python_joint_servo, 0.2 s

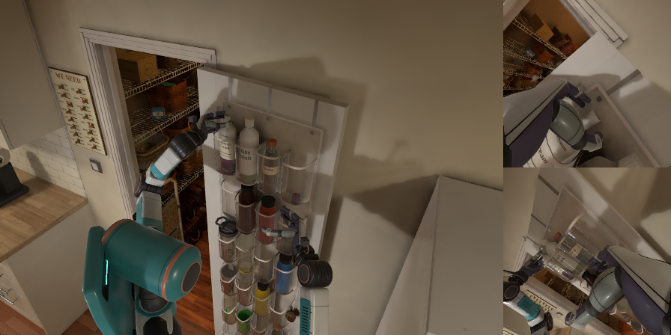R joints 68 19 -40 105 103 -49 70, 411 132 1677, -61 79 0, 79 61 0, 93, tips 15 -10 122, 21 103 119, 4 105 123, -12 106 119, -28 102 98. L joints 134 88 -73 121 38 -94 134, 355 522 1850, 99 12 3, 12 -99 2, 60, tips 15 -10 122, 24 -85 123, 6 -85 123, -8 -31 78, -18 -32 70. Torso joints 751. Camera 87 -592 2395, 27 79 -55, 95 -30 2
right.servo_j([1.180, 0.335, -0.690, 1.825, 1.804, -0.847, 1.221])
right.gripper.move(0.093)
right.move_thumb(0.015, -0.010, 0.122)
right.move_index(0.021, 0.103, 0.119)
right.move_middle(0.004, 0.105, 0.123)
right.move_ring(-0.012, 0.106, 0.119)
right.move_little(-0.028, 0.102, 0.098)
left.servo_j([2.343, 1.544, -1.277, 2.111, 0.668, -1.642, 2.338])
left.gripper.move(0.060)
left.move_thumb(0.015, -0.010, 0.122)
left.move_index(0.024, -0.085, 0.123)
left.move_middle(0.006, -0.085, 0.123)
left.move_ring(-0.008, -0.031, 0.078)
left.move_little(-0.018, -0.032, 0.070)
torso.move(0.751)

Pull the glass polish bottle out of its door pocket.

right.servo_j([1.181, 0.335, -0.691, 1.829, 1.802, -0.846, 1.225])
right.move_index(0.021, 0.104, 0.119)
right.move_ring(-0.012, 0.105, 0.119)
right.move_little(-0.028, 0.102, 0.099)
left.servo_j([2.359, 1.568, -1.247, 2.140, 0.695, -1.668, 2.316])
left.gripper.move(0.061)
left.move_thumb(0.015, -0.009, 0.122)
left.move_ring(-0.008, -0.031, 0.077)
left.move_little(-0.018, -0.033, 0.070)
